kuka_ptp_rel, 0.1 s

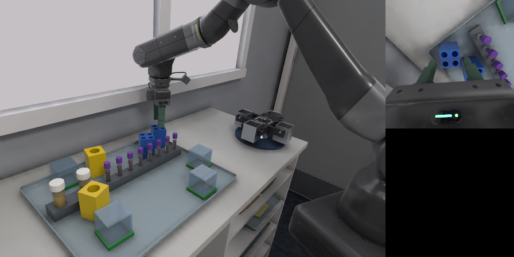R joints -35 57 57 0 66 -50, 623 317 923, 0 0 -100, -100 9 0, 59. Torso joints 484. Base. Camera -130 561 1264, 81 -41 -42, -41 -91 8

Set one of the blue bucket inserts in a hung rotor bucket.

PTP_REL {A1 0.00, A2 0.42, A3 0.21, A4 0.00, A5 -0.63, A6 0.00}
